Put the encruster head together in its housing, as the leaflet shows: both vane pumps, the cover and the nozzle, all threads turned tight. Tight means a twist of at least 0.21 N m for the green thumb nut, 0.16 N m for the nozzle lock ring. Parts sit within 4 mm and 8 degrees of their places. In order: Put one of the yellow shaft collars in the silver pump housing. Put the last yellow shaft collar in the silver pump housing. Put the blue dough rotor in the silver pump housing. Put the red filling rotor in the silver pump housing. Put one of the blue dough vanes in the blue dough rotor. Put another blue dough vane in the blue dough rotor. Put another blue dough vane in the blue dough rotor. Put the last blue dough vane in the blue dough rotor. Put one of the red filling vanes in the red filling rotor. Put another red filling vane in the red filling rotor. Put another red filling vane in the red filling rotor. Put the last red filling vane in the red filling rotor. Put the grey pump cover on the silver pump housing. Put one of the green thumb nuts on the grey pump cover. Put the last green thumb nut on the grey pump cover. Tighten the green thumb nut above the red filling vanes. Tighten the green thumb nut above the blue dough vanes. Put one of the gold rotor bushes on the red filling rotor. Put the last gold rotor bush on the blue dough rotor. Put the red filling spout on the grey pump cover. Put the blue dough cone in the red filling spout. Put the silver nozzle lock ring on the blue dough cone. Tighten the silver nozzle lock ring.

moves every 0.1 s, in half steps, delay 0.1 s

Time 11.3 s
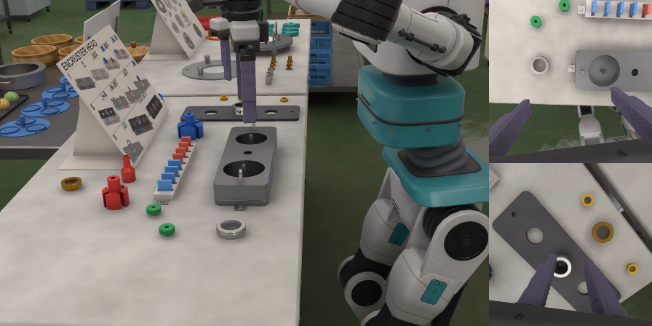C525 R486640704500600499583500556044e555582731 L495610540500600501493499600128e540552483

R459546593 L483536394e545528456
R463546583 L482536396
R472542559 L481538400
R482536534 L482534406
R491520513 L487526426
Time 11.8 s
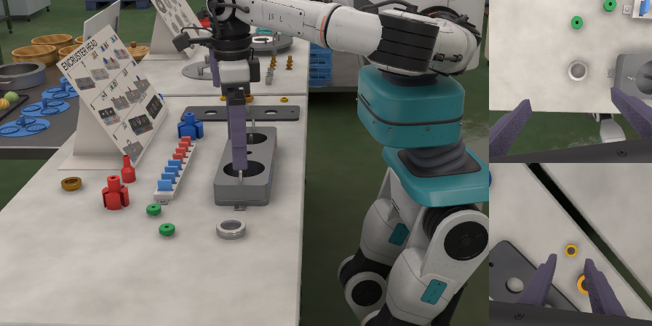C525 R477652725501600499583500556044e552584730 L490621512501600501493499600128e552562472

R497508505 L492516451
R499502502 L496508478
L497502493
L498500499
L500500500499500502500
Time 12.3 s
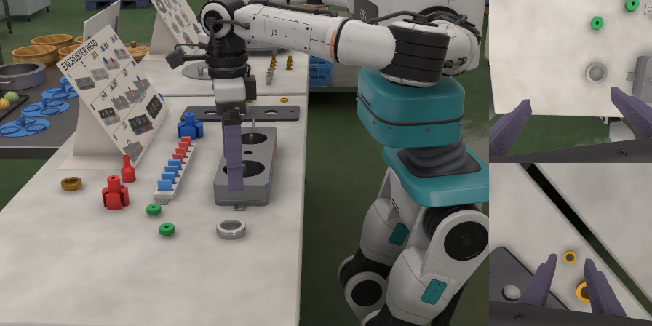C525 R477654726500600500583500556044e552585730 L489624502500600500492500600128e555565469

L500500500
hold
R500504500
R498522499
R499540497
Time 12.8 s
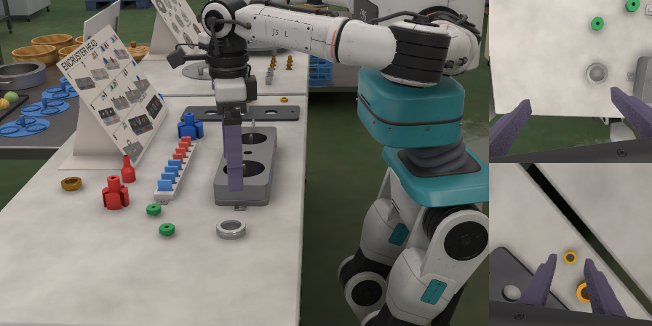C525 R476655726500600500583500556044e552585730 L489624502500600500492500600128e555565469

R501542498
R500536500500500500471
R500520500
R501508498
hold
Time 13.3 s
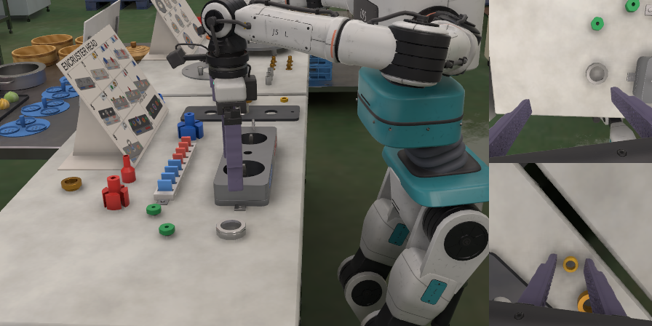C525 R476664726500600500583500556034e551587729 L489624502500600500492500600128e555565469

hold
hold
R498496499
R501482488500500500490
R503466471
R507462437
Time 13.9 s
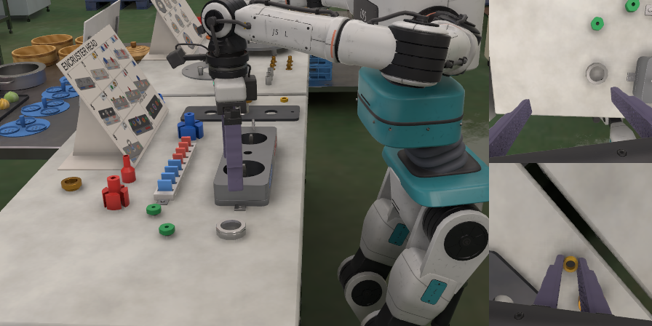C525 R476662725500600500583500556022e551587729 L489624502500600500492500600128e555565469

R509464402e489488498
R511470384
R513476378
R512482375
R512484375
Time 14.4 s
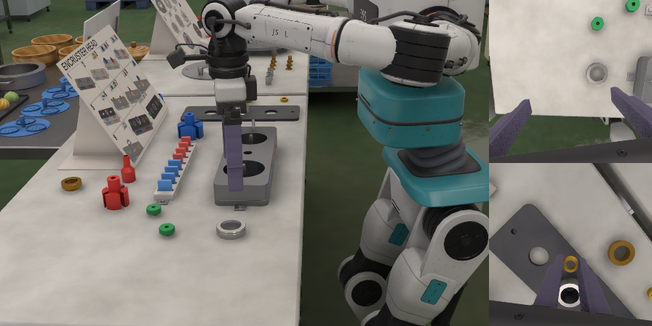C525 R479653699499600501583500556022e549585728 L489624502500600500492500600128e555565469

R512484375
R512486375
R511488374e434504455
R512490375e433502449
R512490375e431502441
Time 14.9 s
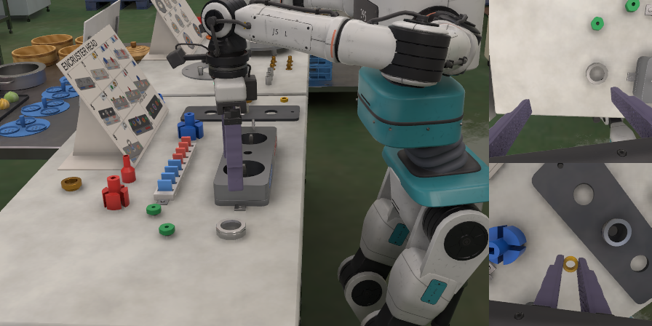C525 R483649665500600500583500556022e533587720 L489624502500600500492500600128e555565469

R512490375e431504431
R512492375e432502422
R512494375
R512494375
R512492375
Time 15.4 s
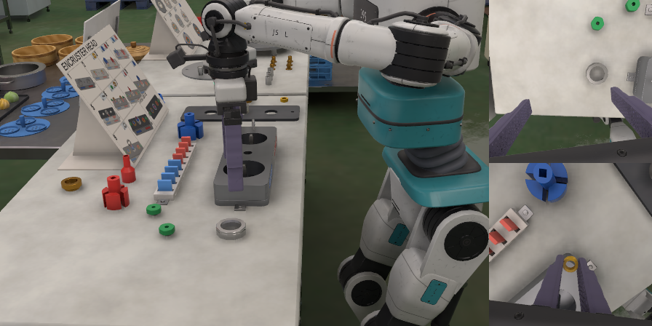C525 R486647630500600501583500556022e514587699 L489624502500600500492500600128e555565469

R512494375
R512494375
R512496375
R511496377
R510498379
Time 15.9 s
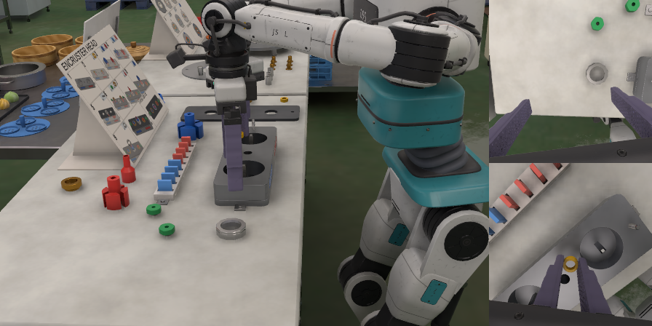C525 R490645596500600501583499556022e503587669 L489624502500600500492500600128e555565469

R510498386
R506500412
R504502445
R500502471
R500502486
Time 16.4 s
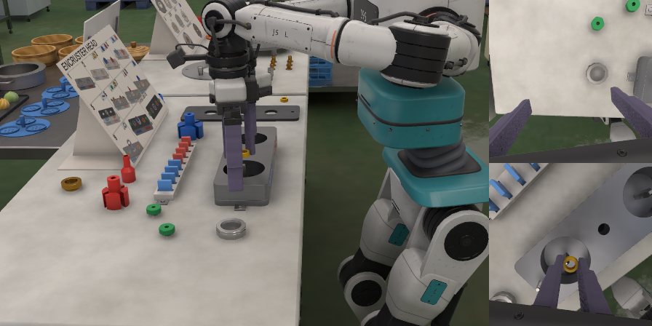C525 R493645570500600501583500556022e503585643 L489624502500600500492500600128e555565469

hold
hold
hold
R497512501
R496524499
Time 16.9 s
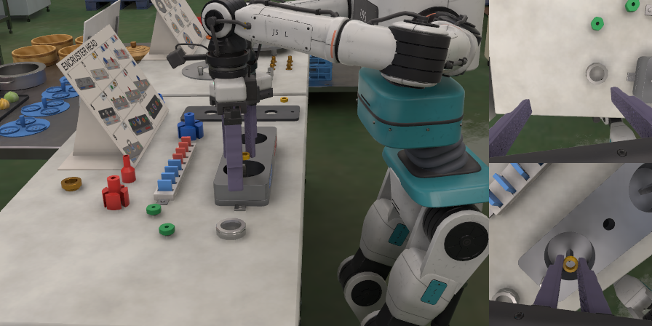C525 R493645568500600500583500556022e504585642 L489624502500600500492500600128e555565469

R498530499
R500530500
R500534500
R500540500
R500540500
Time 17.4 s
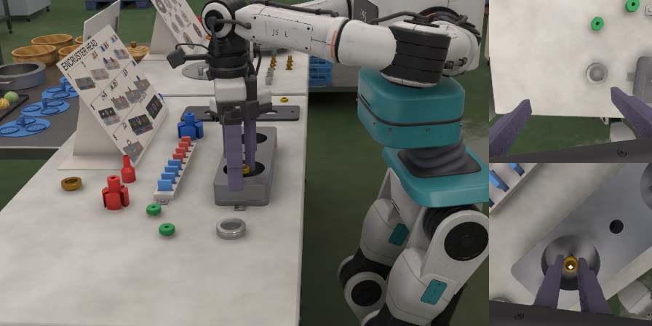C525 R492654568500600500583500556022e504589642 L489624502500600500492500600128e555565469

R500532500
R500518500
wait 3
R500500500500500500510
R500500500500500500509
hold
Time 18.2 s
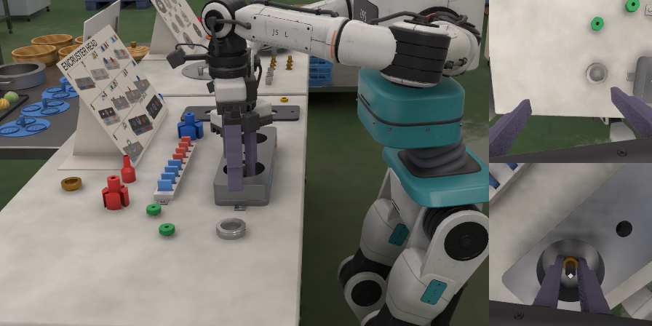C525 R492660568500600500583500556022e505592642 L489624502500600500492500600128e555565469

hold
hold
hold
R500488500
R500468500
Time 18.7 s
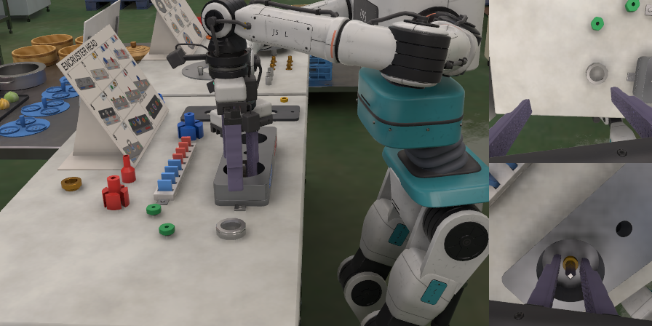C525 R492660568500600500583500556031e505592642 L489624502500600500492500600128e555565469

R499450502
R494440508
R495438533500500500513
R499444569
R503458599
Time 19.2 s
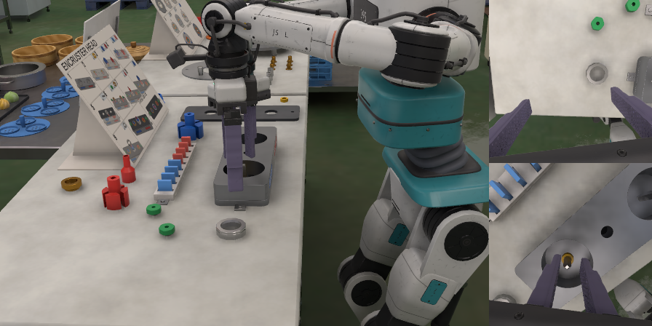C525 R491645573499600500583501556031e503586645 L489624502500600500492500600128e555565469

R509474615
R516486622
R519494624
R519500624
R522504624
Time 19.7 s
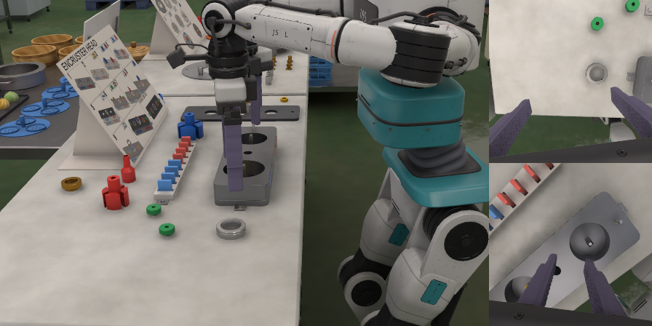C525 R495639605499600499583502556044e504584676 L489624502500600500492500600128e555565469

R523508622
R525510623
R525510623
R525512623
R525514623
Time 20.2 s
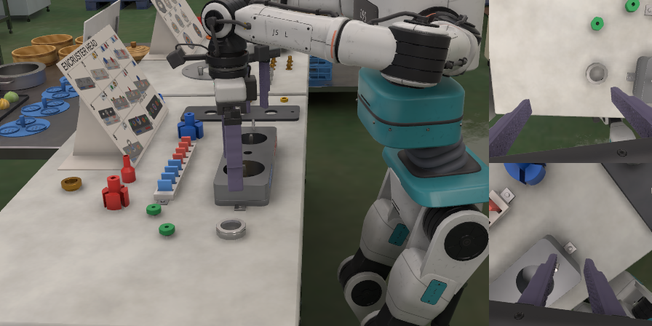C525 R501641638499600499583501556044e520586707 L489624502500600500492500600128e555565469

R526514622
R529514621
R529516621
R527516620
R528518618
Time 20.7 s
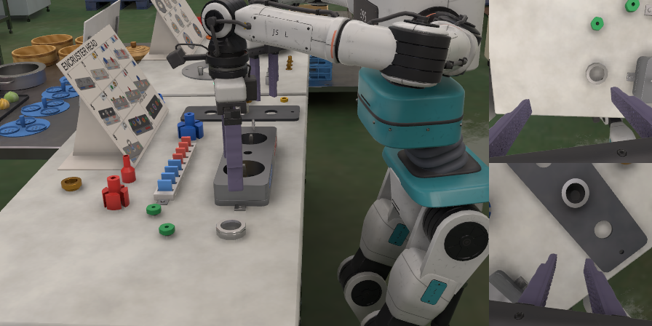C525 R508645672499600499583501556044e551584730 L489624502500600500492500600128e555565469

R530520620
R533520619
R535520616
R535520611e585480495
R533518593
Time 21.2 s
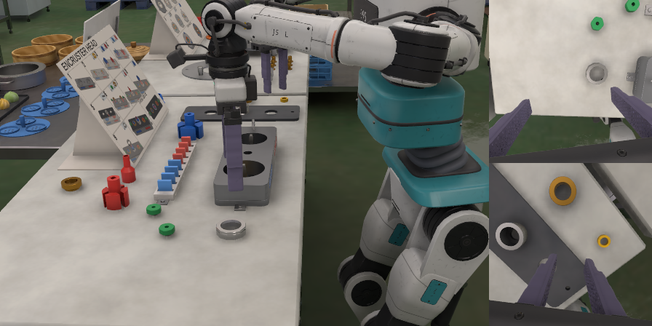C525 R517651704500600499583501556044e583576735 L489624502500600500492500600128e555565469

R529516564
R521512536
R511504515
R504500505
hold
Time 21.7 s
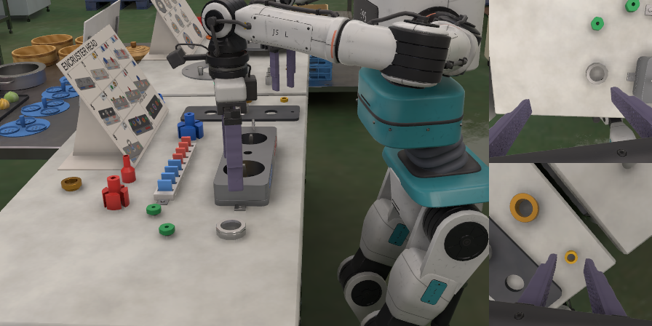C525 R523654717500600499583501556044e595573733 L489624502500600500492500600128e555565469

hold
R499522497
R502542497
R504544498
R500536500500500500471
R500520500
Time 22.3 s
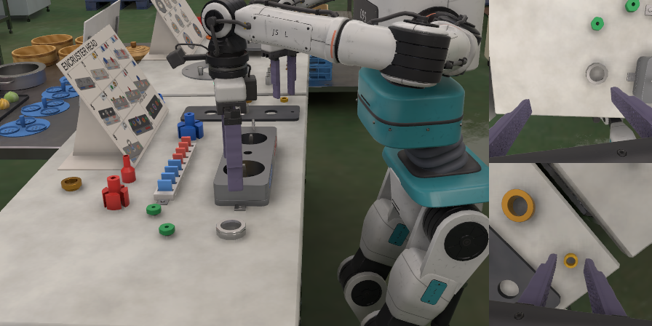C525 R523661716500600500583500556044e593573734 L489624502500600500492500600128e555565469

R500506500
hold
hold
R500500500
R498496499
R496482492500500500490
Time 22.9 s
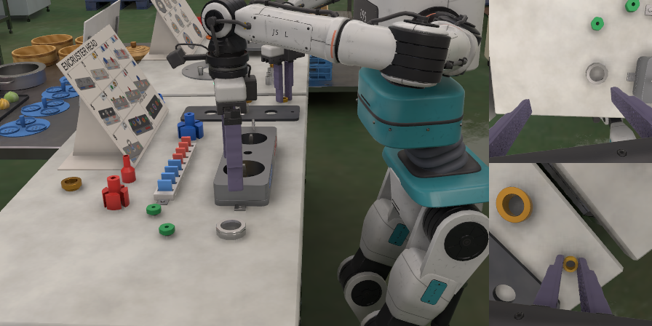C525 R523663716500600500583500556023e592573734 L489624502500600500492500600128e555565469

R489464480
R478454451
R470454419
R467458400
R465464391
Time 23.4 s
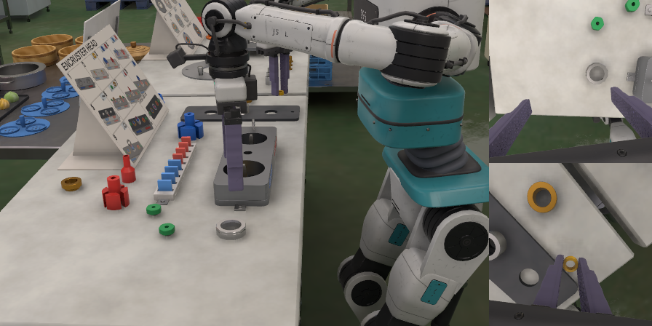C525 R519655708500600500583500556023e587575735 L489624502500600500492500600128e555565469

R467470388
R468474387
R470478385e379522475
R470480385
R471480386
